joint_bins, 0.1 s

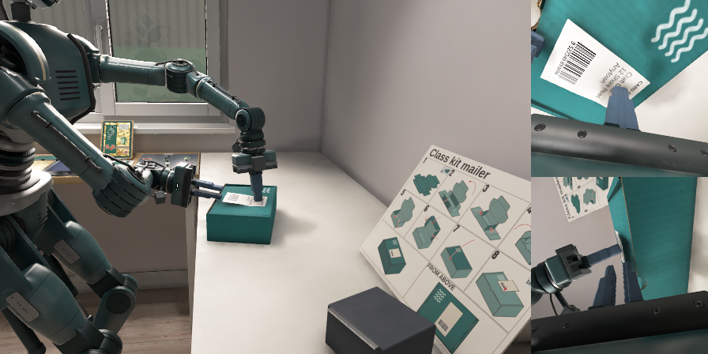R joints 45 7 -98 94 -34 -105 10, 460 -2 96, 96 -23 -17, -17 2 -99, 12. L joints 87 1 -112 55 102 -61 -25, 567 -26 88, 9 -13 -99, 97 22 6, 0. Torso joints 387. Base. Camera 437 -1007 441, 14 95 -29, 99 -14 2

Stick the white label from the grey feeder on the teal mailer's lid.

119 127 135 136 116 124 116 28 131 130 128 134 128 128 131 3 128 128 128 128
